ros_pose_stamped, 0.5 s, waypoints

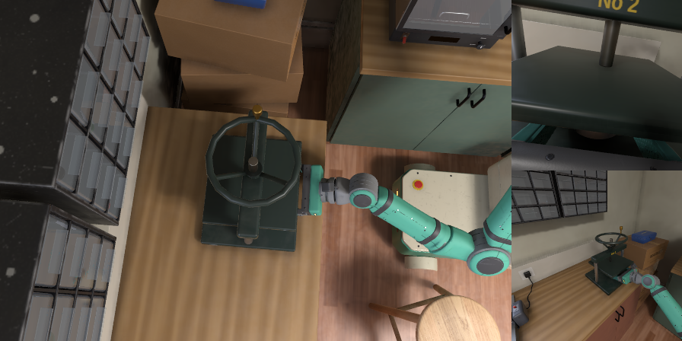R 730 142 914, 96 0 -27, 0 -100 0, 102. Camera 731 449 2166, 1 -28 -96, -100 -8 1
pose: {position: {x: 0.7296, y: 0.1425, z: 0.9138}, orientation: {x: -0.798, y: -0.001, z: -0.602, w: 0.001}}
gripper: {position: 0.1018}

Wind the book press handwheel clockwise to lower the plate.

pose: {position: {x: 0.7247, y: 0.1420, z: 0.9145}, orientation: {x: -0.800, y: -0.007, z: -0.600, w: 0.006}}
gripper: {position: 0.1217}
